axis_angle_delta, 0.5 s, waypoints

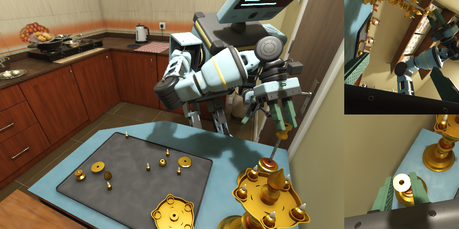R 622 -207 284, 64 -4 -77, -7 -100 -1, 29. L 348 -37 122, 53 -82 21, 2 26 96, 110. Base. Camera 858 -633 578, -77 31 -56, 38 93 -1

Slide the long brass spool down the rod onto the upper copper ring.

right position: 0.0 0.0 -5.2; gripper: 0.0
left position: 0.0 0.0 0.0
base: 0.0 0.0 0.0
